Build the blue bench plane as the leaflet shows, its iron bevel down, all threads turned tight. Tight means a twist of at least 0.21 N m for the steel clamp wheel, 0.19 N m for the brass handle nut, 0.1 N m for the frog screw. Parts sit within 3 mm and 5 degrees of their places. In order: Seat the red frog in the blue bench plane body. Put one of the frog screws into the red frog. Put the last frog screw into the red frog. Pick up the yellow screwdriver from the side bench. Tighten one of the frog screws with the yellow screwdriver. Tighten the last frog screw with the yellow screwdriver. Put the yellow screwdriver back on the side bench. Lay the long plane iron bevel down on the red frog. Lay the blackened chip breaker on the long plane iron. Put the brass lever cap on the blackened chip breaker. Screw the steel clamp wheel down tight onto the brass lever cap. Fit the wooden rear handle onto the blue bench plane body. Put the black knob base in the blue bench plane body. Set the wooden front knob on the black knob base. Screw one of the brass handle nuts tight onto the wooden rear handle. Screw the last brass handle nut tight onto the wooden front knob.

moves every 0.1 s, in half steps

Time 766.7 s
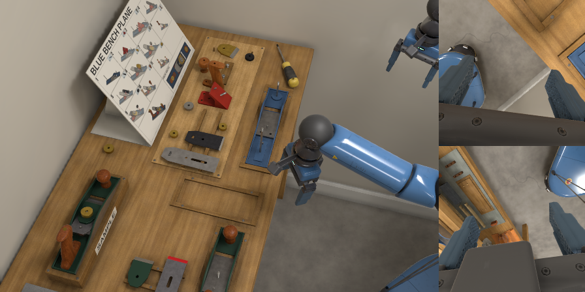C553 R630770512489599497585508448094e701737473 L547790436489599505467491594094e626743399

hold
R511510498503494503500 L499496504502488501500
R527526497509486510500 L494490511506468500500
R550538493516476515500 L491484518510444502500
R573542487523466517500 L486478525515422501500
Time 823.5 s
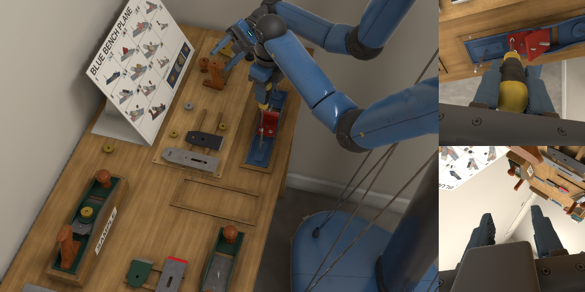C553 R501775532432525431564566461049e598744518 L532775498500600500563500578030e578734435

L500492500500494500500
L500490500500452500500
L500494500500408500500
L502498501500390500500
L503500499500386500500
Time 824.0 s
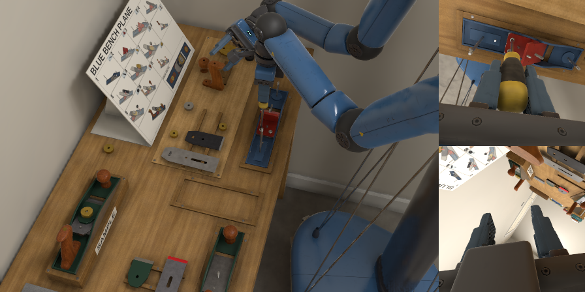C553 R501775532432525431564566461049e598744518 L532774498500600500511500599030e578733435

L502500501500386500500
L500498500500386500500
L500498500500386500500
L500500500500386500500
L500500500500384500500
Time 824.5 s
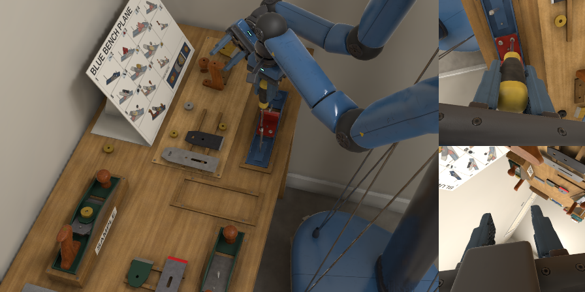C553 R501775532432525431564566461049e598744518 L532774498500600500417500556030e578734435

L500498500500384500500
L500498500500386500500
L502498501500386500500
L499500502500384500500
L499500502500386500500
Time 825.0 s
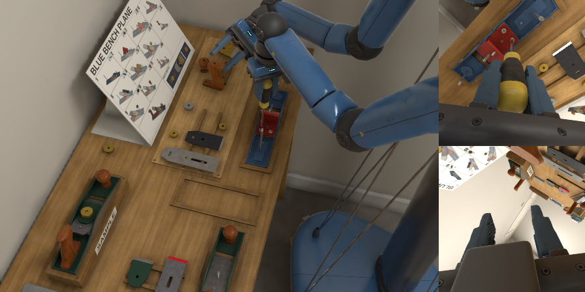C553 R501775532432525431564566461049e598744518 L532774499500600500407500462030e578733435

L500498500500386500500
L501498498500384500500
L500498500500384500500
L500500500500386500500
L500500500500386500500
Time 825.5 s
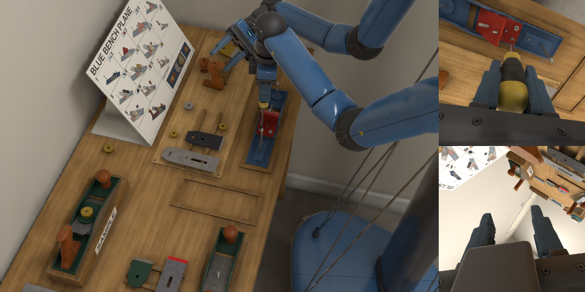C553 R501775532432525431564566461049e598744518 L532774499500600500502500400030e578733436

L499500497502386501500
L499498497502384501500
L501500498500392500500
L500502500500434500500
L500506500500478500500
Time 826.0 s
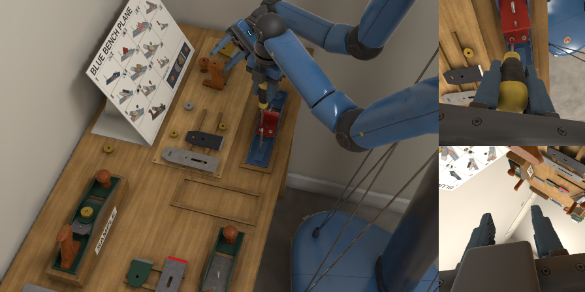C553 R501775532432525431564566461049e598744518 L532775498500600500582500442030e578733435

L500506500
L502506501500508500500
L502504501500548500500
L502504501500592500500
L500504500500612500500
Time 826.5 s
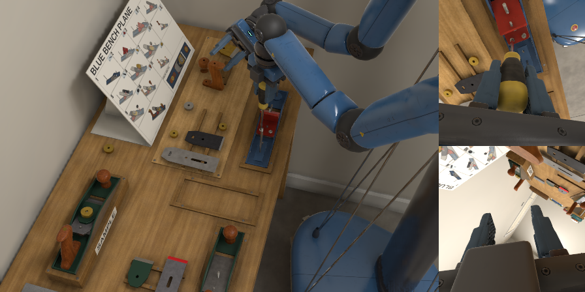C553 R501775532432525431564566461049e598744518 L532775499500600500558500418030e578733435

L500504500500616500500
L500504500500616500500
L501504498500616500500
L503504499500616500500
L503504499500616500500
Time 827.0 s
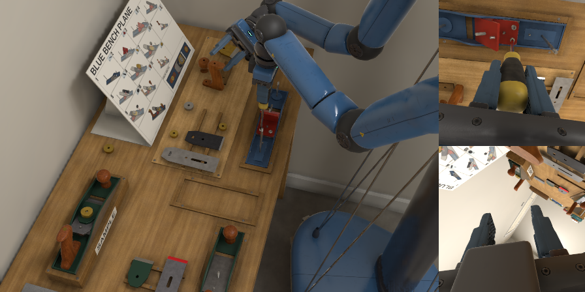C553 R501775532432525431564566461049e598744518 L532775499500600500455500411030e578734435

L500504500498618499500
L500504500498618499500
L501504498500616500500
L501504498500616500500
L501504498500616500500
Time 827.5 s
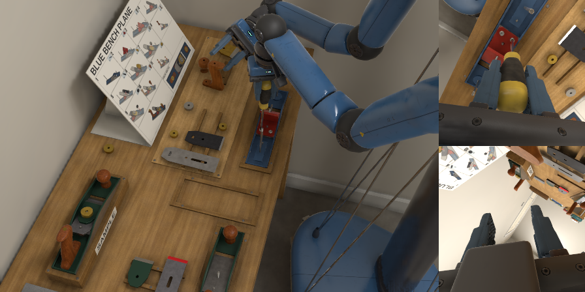C553 R501775532432525431564566461049e598744518 L532775499500600500400500499030e578733435

L501504498500616500500
L501504498500618500500
L501504498500616500500
L501504498500616500500
L501504498500618500500
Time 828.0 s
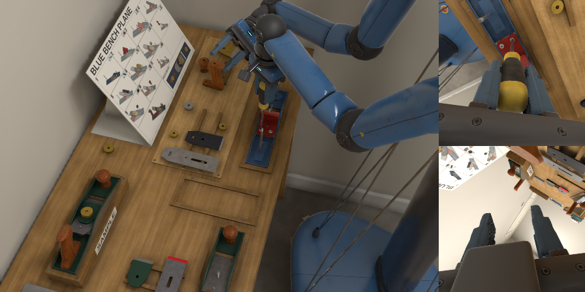C553 R501775532432525431564566461049e598744518 L532775498500600500453500588030e578733435

L501504498500618500500
L501504498500616500500
L500504500500616500500
L500504500500608500500
L500504500500568500500
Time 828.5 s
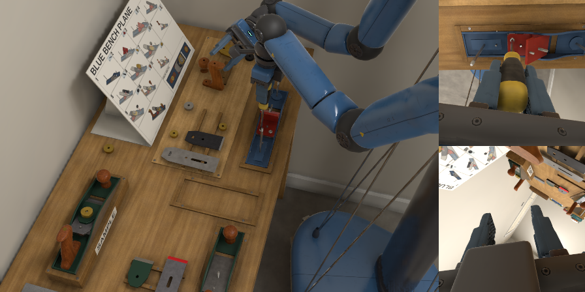C553 R501775532432525431564566461049e598744518 L532776498500600500554500584030e578733435

L501504498500526500500
hold
hold
L500498500
L500492500500494500500
